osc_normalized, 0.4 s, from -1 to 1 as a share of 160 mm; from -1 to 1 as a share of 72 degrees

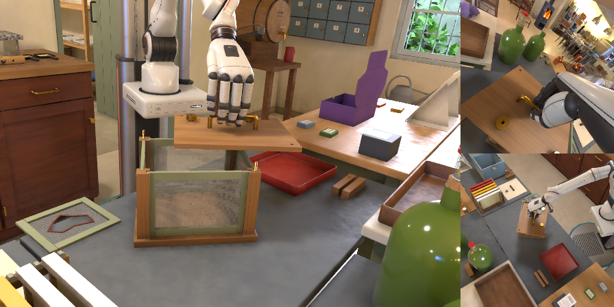R 729 -42 995, -1 1 -100, 97 -24 -1, 0, tips 22 59 176, 29 78 178, 6 72 177, -18 75 172, -39 74 155. Base. Camera 1535 -537 1282, -79 48 -38, 49 87 8

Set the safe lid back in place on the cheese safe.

[-0.004, -0.119, -0.001, 0.003, 0.004, 0.016, 1.00, -0.007, -0.006, 0.002, 0.000, 0.000, 0.000, 0.000, 0.000, 0.000, 0.000, 0.000, 0.000, 0.000, 0.000, 0.000, 0.000, 0.000, 0.000]
